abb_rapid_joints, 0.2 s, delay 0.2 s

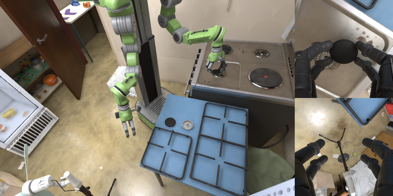R joints 48 -11 41 91 44 -124 17, 387 -537 887, 25 -27 -93, 89 -32 33, 69, tips 18 -43 147, 18 42 147, -18 42 147, -18 -42 147. L joints -7 -21 74 65 51 -136 111, 506 141 914, 18 -3 -98, -59 -80 -9, 41, tips 19 28 146, 18 -28 146, -18 -30 146, -18 30 146. Torso joints 698. Base. Camera 846 -653 1659, -55 34 -76, 68 72 -16
T_ROB_R: MoveAbsJ [48.0,-10.9,41.3,91.3,43.6,-124.2,16.8], vmax, fine, tool0;
T_ROB_R: g_MoveTo 69.0;
T_ROB_R: Set_thumb [18.4,-42.8,146.5];
T_ROB_R: Set_index [18.4,42.3,146.8];
T_ROB_R: Set_middle [-18.4,42.3,146.8];
T_ROB_R: Set_ring [-18.4,-42.3,146.8];
T_ROB_L: MoveAbsJ [-7.4,-21.2,73.6,64.9,51.3,-135.9,111.4], vmax, fine, tool0;
T_ROB_L: g_MoveTo 40.7;
T_ROB_L: Set_thumb [18.9,28.3,145.8];
T_ROB_L: Set_index [18.4,-28.4,145.9];
T_ROB_L: Set_middle [-18.4,-29.7,145.9];
T_ROB_L: Set_ring [-18.4,29.6,146.0];
Set_torso [698.0];
Set_base [0.0,0.0,0.0];

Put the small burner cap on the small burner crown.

T_ROB_R: MoveAbsJ [48.1,-11.0,40.8,91.4,43.1,-123.4,16.3], vmax, fine, tool0;
T_ROB_R: g_MoveTo 69.7;
T_ROB_R: Set_thumb [18.4,-43.4,145.8];
T_ROB_R: Set_index [18.4,42.6,146.8];
T_ROB_R: Set_middle [-18.4,42.6,146.8];
T_ROB_R: Set_ring [-18.4,-42.7,146.8];
T_ROB_L: MoveAbsJ [1.0,-13.8,73.6,53.5,58.0,-145.5,111.9], vmax, fine, tool0;
T_ROB_L: g_MoveTo 25.9;
T_ROB_L: Set_thumb [18.7,20.8,143.8];
T_ROB_L: Set_index [18.4,-17.0,142.9];
T_ROB_L: Set_middle [-18.4,-17.6,143.1];
T_ROB_L: Set_ring [-18.4,18.0,143.2];
Set_torso [701.6];
Set_base [0.0,0.2,0.0];
